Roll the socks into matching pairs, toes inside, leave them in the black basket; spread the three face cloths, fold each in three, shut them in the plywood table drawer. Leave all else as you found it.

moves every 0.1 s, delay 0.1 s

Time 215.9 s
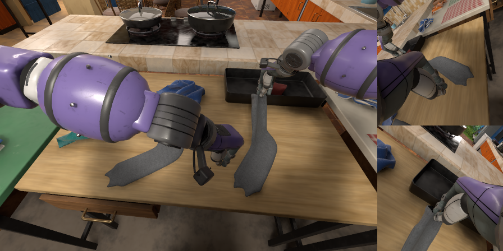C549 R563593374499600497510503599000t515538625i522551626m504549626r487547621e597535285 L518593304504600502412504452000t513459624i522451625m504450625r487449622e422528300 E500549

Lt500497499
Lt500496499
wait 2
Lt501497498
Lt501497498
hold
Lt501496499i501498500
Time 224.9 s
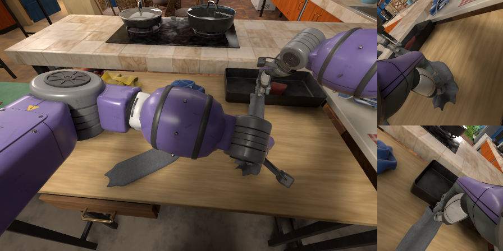C549 R561593374499600497510503599000t515538625i522551626m504549626r487547621e596535285 L541604310500600500430500429000t510457624i520458622m504446627r487452622e449545304 E500549

R500500503 L485485501499509500500
R500500503 L484486501499509500500
R499499504 L484488501500508500500
R499499504 L484491501500508500500
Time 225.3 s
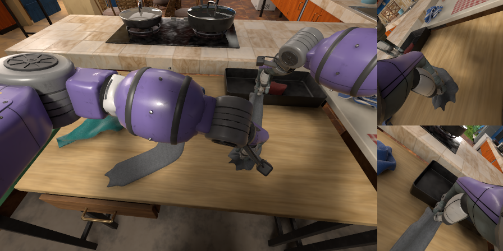C549 R561593376499600497510503599000t515538625i522551626m504549626r487547621e595535286 L535597310500600500421500439000t510457624i520458622m504446627r487452622e440539304 E500549

R500499504 L484492501500507500500
R500499504 L484493502500506500500
R500500503 L486495501500506500500
R500500503 L488497501500505500500
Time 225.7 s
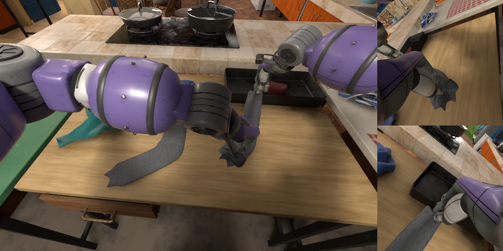C549 R561593378499600497510503599000t515538625i522551626m504549626r487547621e593535288 L528594311500600501414500448000t510457624i520458622m504446627r487452622e432535303 E500549

L493499501
hold
L500500500
hold
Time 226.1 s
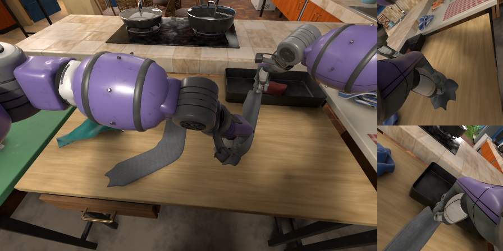C549 R561593378499600497510503599000t515538625i522551626m504549626r487547621e593535288 L524593311500600501412501452000t510457624i520458622m504446627r487452622e428534302 E500549

hold
hold
hold
hold
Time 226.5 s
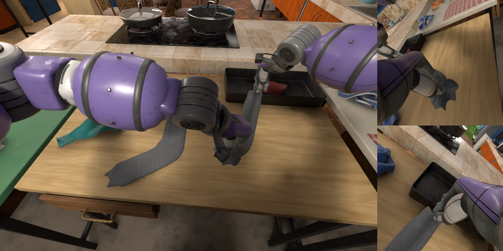C549 R561592378499600497510503599000t515538625i522551626m504549626r487547621e593535288 L524593311500600501412500452000t510457624i520458622m504446627r487452622e428534302 E500549

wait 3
R495500499 L495500499
R490500497 L490500497e491495498
R487500497 L487500497e488495497
R487500497 L487500497
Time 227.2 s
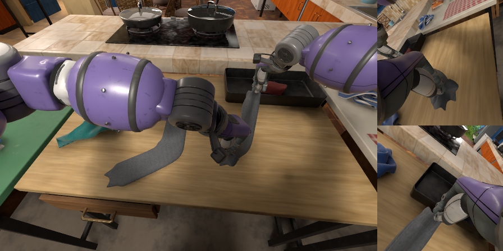C549 R559592378499600497510503599000t515538625i522551626m504549626r487547621e592535288 L522593311500600501412501452000t510457624i520458622m504446627r487452622e426533302 E500549

R486499496 L486499497
R485500496 L484500496
R483500496 L483500497
R481500496 L482500497
